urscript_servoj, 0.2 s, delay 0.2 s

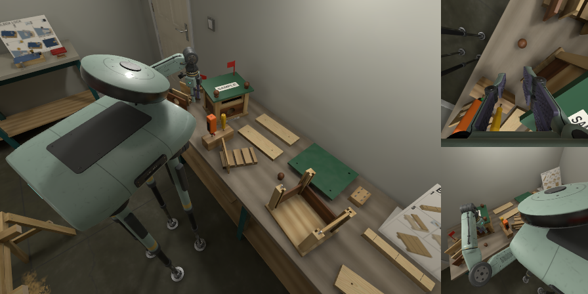R joints -85 109 61 113 -121 -108 37, 570 145 225, -1 0 -100, 97 26 -1, 32. Torso joints 615. Base. Camera -179 -542 957, 54 36 -76, 56 -83 0
servoj([-1.4784, 1.9027, 1.0587, 1.9767, -2.1053, -1.8774, 0.6402])
rq_move(188)
set_torso([0.615])
set_base([0.000, 0.000, 0.0000])

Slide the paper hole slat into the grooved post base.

servoj([-1.5553, 1.8693, 1.1997, 1.8409, -1.9673, -1.8338, 1.0250])
set_base([0.000, 0.000, 0.0001])
